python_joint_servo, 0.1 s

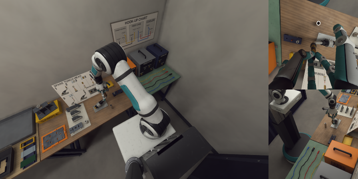R joints -19 42 99 1 40 -37, 582 178 236, -1 1 -100, 57 82 0, 1, tips 0 -5 145, 89 -29 146, 9 7 147, -9 -2 143, -89 -29 145. Torso joints 892. Base. Camera 4 152 1006, 49 -27 -83, -48 -88 0
arm.servo_j([-0.323, 0.731, 1.721, 0.015, 0.694, -0.649])
arm.gripper.move(0.001)
arm.move_thumb(0.000, -0.005, 0.145)
arm.move_index(0.089, -0.029, 0.146)
arm.move_middle(0.009, 0.007, 0.147)
arm.move_ring(-0.009, -0.002, 0.143)
arm.move_little(-0.089, -0.029, 0.145)
torso.move(0.892)
base.move(0.000, 0.000, 0.000)

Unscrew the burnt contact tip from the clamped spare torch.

arm.servo_j([-0.327, 0.729, 1.714, 0.006, 0.697, -1.100])
arm.gripper.move(0.021)
arm.move_thumb(-0.004, 0.014, 0.131)
arm.move_index(0.090, -0.029, 0.145)
arm.move_middle(-0.013, -0.017, 0.122)
arm.move_ring(0.021, 0.001, 0.130)
